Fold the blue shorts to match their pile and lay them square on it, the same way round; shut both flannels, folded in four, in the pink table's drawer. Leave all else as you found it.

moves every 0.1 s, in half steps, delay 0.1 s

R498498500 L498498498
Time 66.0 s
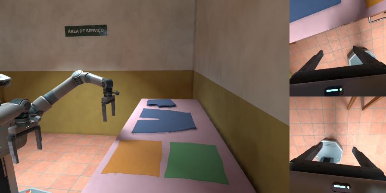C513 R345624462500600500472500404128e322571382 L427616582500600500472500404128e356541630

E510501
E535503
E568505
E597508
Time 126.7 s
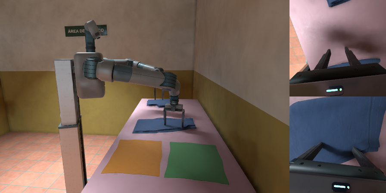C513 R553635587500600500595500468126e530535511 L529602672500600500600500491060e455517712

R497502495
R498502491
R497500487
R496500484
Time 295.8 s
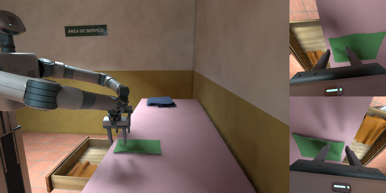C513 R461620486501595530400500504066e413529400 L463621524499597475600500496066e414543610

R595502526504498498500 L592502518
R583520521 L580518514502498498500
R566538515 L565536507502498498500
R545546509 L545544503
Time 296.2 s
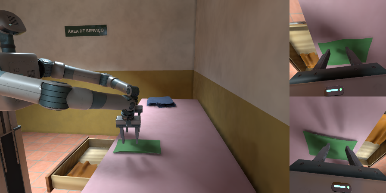C513 R478621490500595531400500502066e416533414 L478622528499597475600501498066e418543603

R529542505500500498500 L530542501
R514528502 L516526500
L506514499
hold
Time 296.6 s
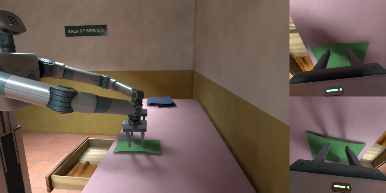C513 R484628492500595531400500502066e417539423 L485629529499597476600500498066e420546598

R498498498
R498498498
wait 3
L498496496
R496496496
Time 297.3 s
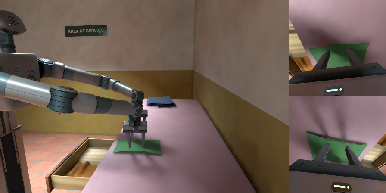C513 R484629492501595531400500502066e417540423 L485630529500597476600500499066e420547598

hold
L498496498
hold
hold
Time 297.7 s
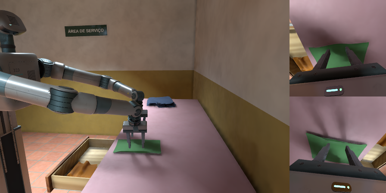C513 R484629492501595531400500502066e417540423 L485629528500597476600500499066e420547597

R502500500502498500500 L500498496504498500500
R506502499504496500503 L499500492506496499503
R512508501506494499500 L501504488510494499500
R512512503508492499500 L501510488512492501500
R508516503506492499500 L501514490512494501500
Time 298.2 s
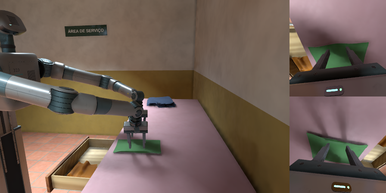C513 R486630492500594533400500500069e417541425 L485630527500598478600500500069e421546596

R504518502506494499500 L499516492510494501500
R498516500 L499514494
R496512500502498500500 L498512498
hold
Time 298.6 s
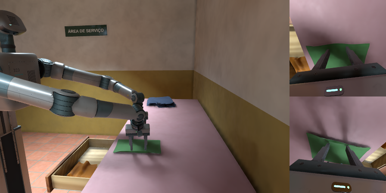C513 R487633492499593536400500497069e416544428 L486633526501599484600500504069e422547591

R498502500
hold
hold
hold
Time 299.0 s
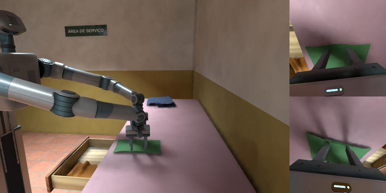C513 R487634493499593536400500496069e416545430 L486634526501599484600500504069e422547591

L498498498
R500500498 L500502498
R504502500 L502504496
R504506502 L502506496
R502506502 L502506498
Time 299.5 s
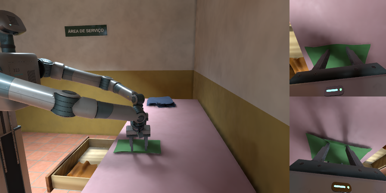C513 R488635493499593536400500496069e416545431 L486634526500599484600500504069e422548590

R498508502 L500506498
R496508502 L498506498
L498506496
L498506498
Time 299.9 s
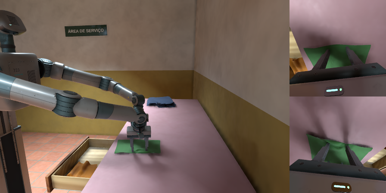C513 R489636493499593536400500496069e416546434 L487636526500599484600500504069e422548589

L498508498
R496504500
L498506498
R496506500
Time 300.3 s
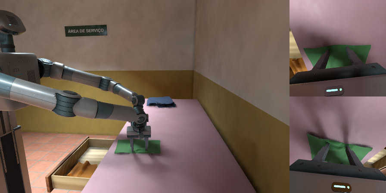C513 R489636493499593536400500496069e416547434 L487636526501599484600500504069e422549589

L498504498
R496506500500500500490 L498504498500500500492
R496506500500500500490
hold
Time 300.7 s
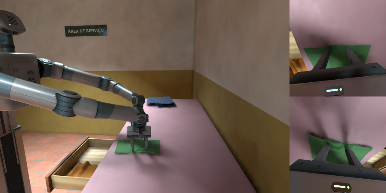C513 R489636493498593536400500496059e416547435 L487636525500599484600500504061e422549589

R496504500500500498503
R496504500500500498496 L498506498500500498494
hold
R494506499 L498504500
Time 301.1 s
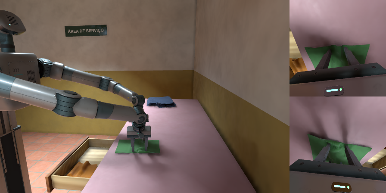C513 R489636494499593536400500496055e416547435 L487636525501599484600500504055e422549589

R496506498 L498504500500500500500
R496506498500500500493 L498506500500500500493
hold
R496506498500500500494 L498504500500500500494
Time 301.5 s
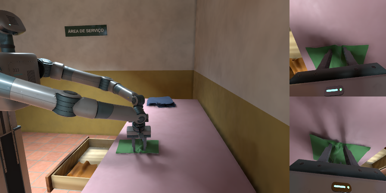C513 R489636494498593536400500496048e416547435 L487636525501599484600500504048e422549589

hold
R496506498500500498493 L500506500500500500493
hold
R496506498500500498493 L498506500500500500494
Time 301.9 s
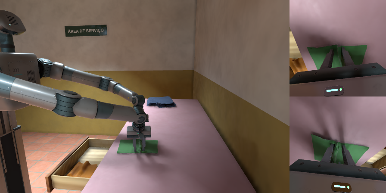C513 R488636494499593536400500496036e416547435 L487636525500599484600500504036e422549589

R498506498500500500500
R498506498500500500494 L498504500500500500493
hold
R496506498500500500492 L498506500500500498494
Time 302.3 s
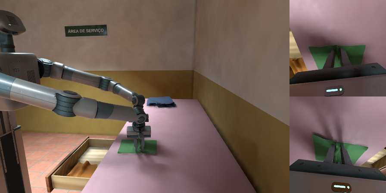C513 R489636494498593536400500496024e416547435 L487636525500599484600500504023e422549589

hold
R496506498500500500493 L498506500500500500493
hold
R496504498498500498496 L498506500502500500495
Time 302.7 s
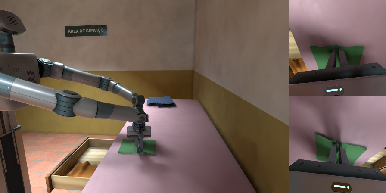C513 R489636494498593537400500496011e416547435 L487636525501599484600500504012e422549589

R496506498
L498504500500500500495
R496506498500500500500 L498504500500500500495
hold
